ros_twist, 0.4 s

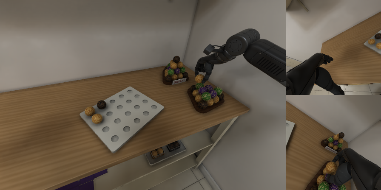R 565 -435 150, 0 1 -100, 100 -3 0, 25, tips 15 18 124, 15 72 125, 6 45 63, -10 42 56, -22 42 51. L 317 281 242, 0 0 -100, -88 -48 0, 96, tips 15 12 123, 21 -106 124, 4 -106 125, -13 -107 122, -28 -104 102. Base. Head -15 33. Camera 137 -23 453, 75 -21 -63, -25 -97 3

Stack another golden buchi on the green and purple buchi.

right_twist: {linear: {x: 0.027, y: -0.131, z: -0.066}, angular: {x: 0.01, y: -0.02, z: -0.48}}
right_gripper: {position: 0.010}
right_thumb: {thumb_x: 0.000, thumb_y: 0.000, thumb_z: 0.000}
right_index: {index_x: 0.000, index_y: 0.000, index_z: 0.000}
right_middle: {middle_x: 0.000, middle_y: 0.000, middle_z: 0.000}
right_ring: {ring_x: 0.000, ring_y: 0.000, ring_z: 0.000}
right_little: {little_x: 0.000, little_y: 0.000, little_z: 0.000}
left_twist: {linear: {x: 0.001, y: -0.001, z: 0.000}, angular: {x: 0.00, y: 0.00, z: 0.00}}
left_gripper: {position: 0.096}
left_thumb: {thumb_x: 0.000, thumb_y: 0.000, thumb_z: 0.000}
left_index: {index_x: 0.000, index_y: 0.000, index_z: 0.000}
left_middle: {middle_x: 0.000, middle_y: 0.000, middle_z: 0.000}
left_ring: {ring_x: 0.000, ring_y: 0.000, ring_z: 0.000}
left_little: {little_x: 0.000, little_y: 0.000, little_z: 0.000}
cmd_vel: {linear: {x: 0.000, y: 0.000}, angular: {z: 0.000}}
head: {pan: 0.00, tilt: 0.00}
